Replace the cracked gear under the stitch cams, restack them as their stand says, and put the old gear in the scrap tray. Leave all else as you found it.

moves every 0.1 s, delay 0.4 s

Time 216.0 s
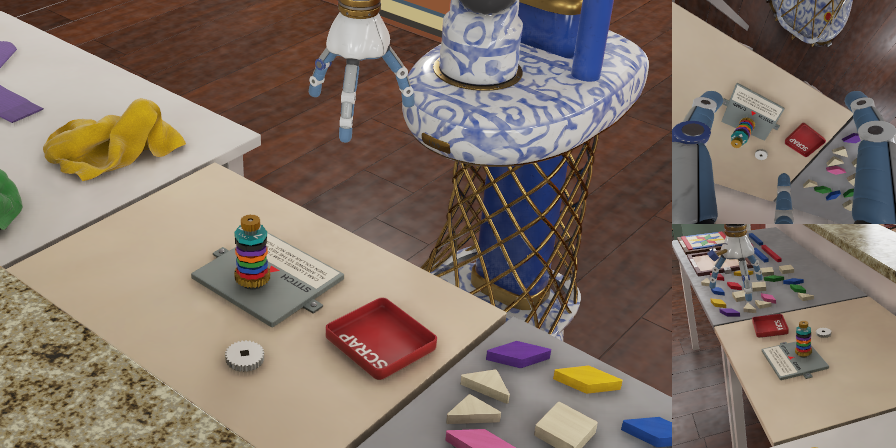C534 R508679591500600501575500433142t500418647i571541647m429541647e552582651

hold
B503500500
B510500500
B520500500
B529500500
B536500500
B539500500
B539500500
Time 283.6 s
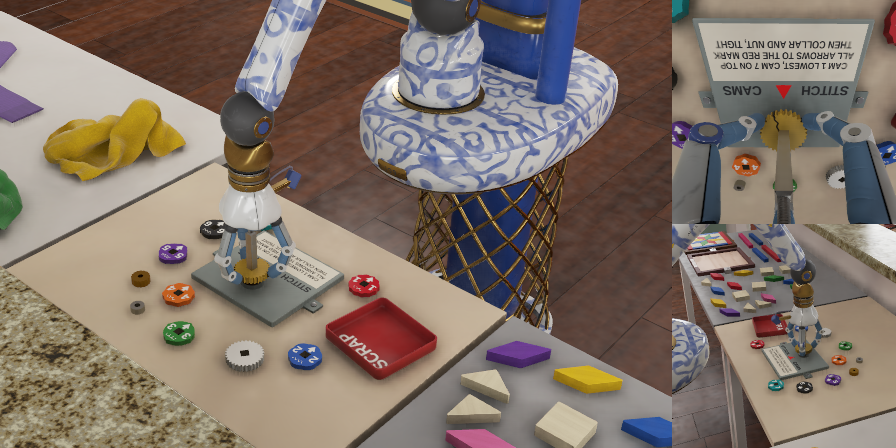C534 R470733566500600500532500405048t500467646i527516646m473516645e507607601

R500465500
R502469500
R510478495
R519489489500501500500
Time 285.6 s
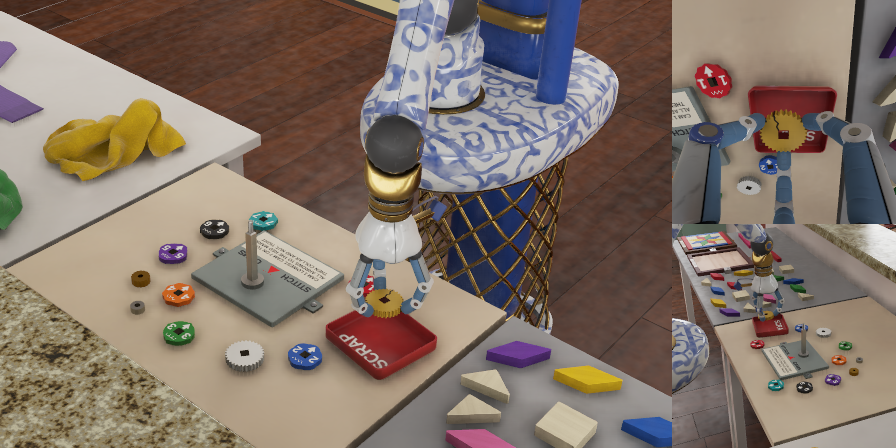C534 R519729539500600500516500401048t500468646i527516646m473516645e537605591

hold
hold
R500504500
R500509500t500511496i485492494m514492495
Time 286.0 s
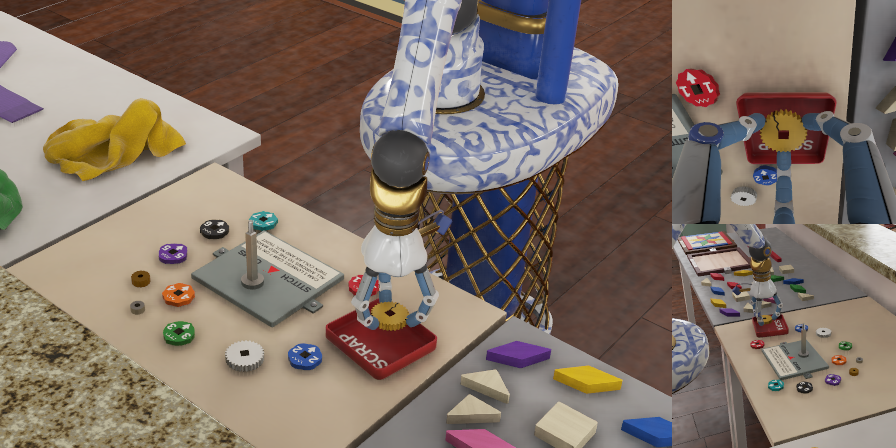C534 R520733539500600500515500401048t500468646i527516646m473516645e537608589

R499512500t500504499i495497499m505497499
R499512500t500499500i501500500m499500500
R500510500t500499500i501501500m499501500
R500506500t500498500i501501500m499501500
R500503500t500498500i502501500m499501500
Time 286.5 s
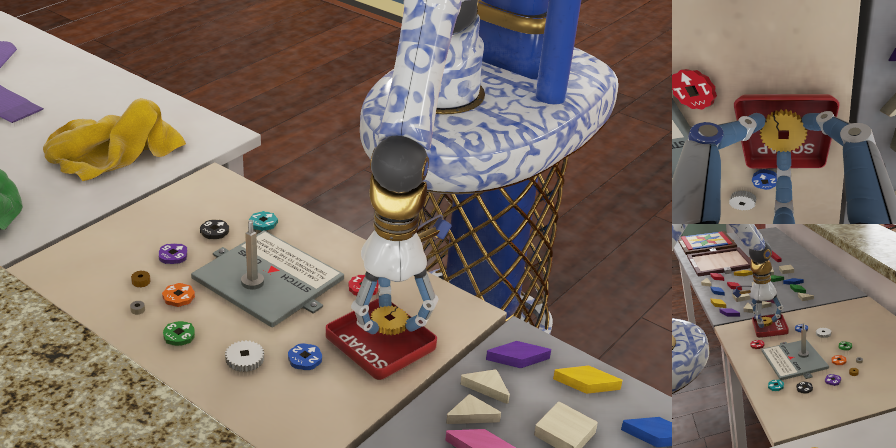C534 R520736539500600500515500401048t500467646i527516646m473516646e537609588

Rt500496500i503502500m497502500
Rt500497500
Ri503502500m497502500
R500498500t500499500m498501500
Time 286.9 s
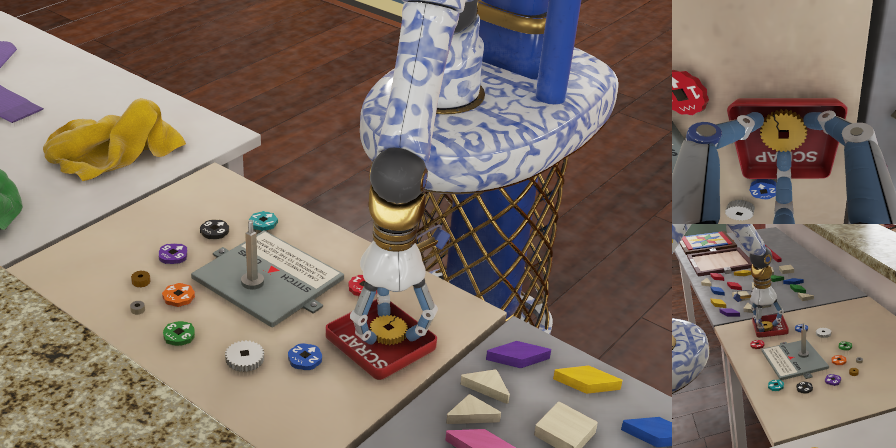C534 R520739539500600500515500401053t500465646i529517646m471517646e536612586

R500489500t500499500i502501500m498501500
R498481500
R490479498500499500500
R479482495501498500500t500498500i502501500m498501500
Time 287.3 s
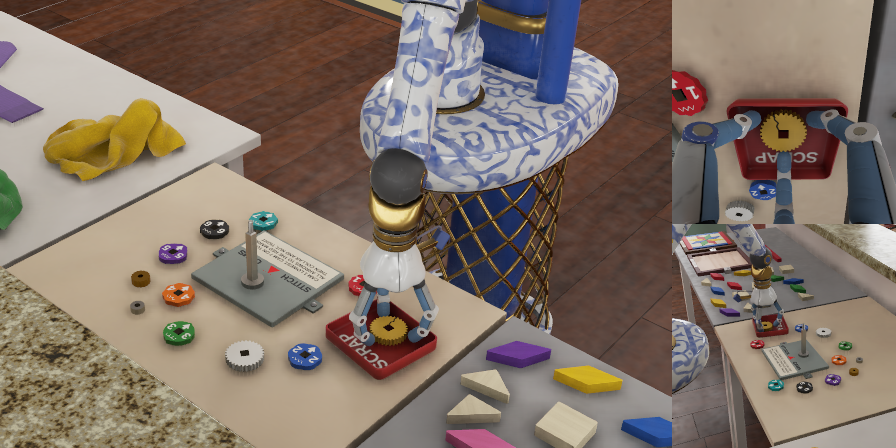C534 R520739539500600500515500401059t500462646i532519646m468519646e536612586

R466487491500497500500
R457492488500496500500
R453496487500496500500
R452498487500495500500
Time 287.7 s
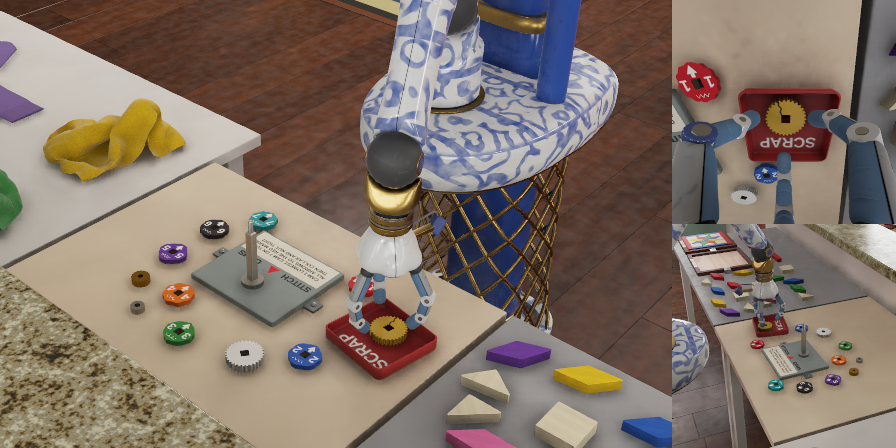C534 R517732538500600500516500401062t500461646i534520646m466520646e536608589

R452501488500495500500
R452503488500495500500e476523493
R453505487500496501500
R455508488499496501500
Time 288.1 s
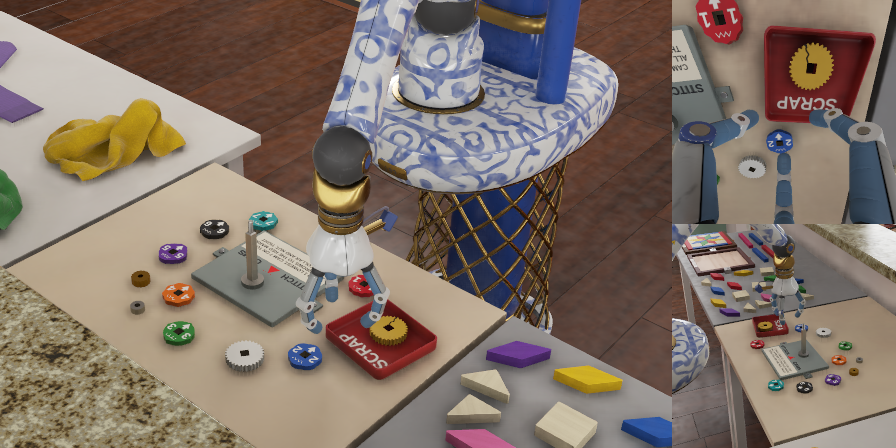C534 R499729533500600500522500402065t500459646i535521646m465520646e527611588

R464512490499496500500
R475514493
R488511496499499501500
R496506499
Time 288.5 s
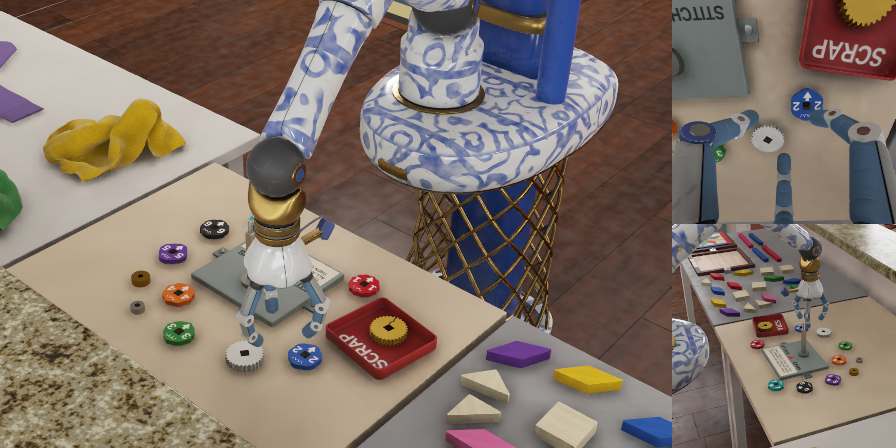C534 R479731528500600501529501404065t500459646i535521646m465520646e516621586

hold
R500501500
hold
hold
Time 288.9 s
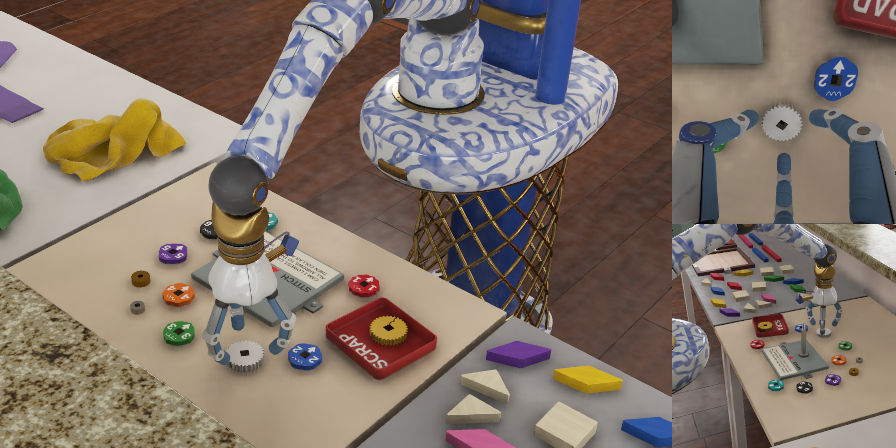C534 R470736525500600500532500405065t500459646i535521646m465520646e508631584

R500503501
R499506501t500502500i498499500m502499500
R498508501i497498500m503498500
R499508500t500505500i492495499m507496499
R500506500t500503500i497498500m503498500
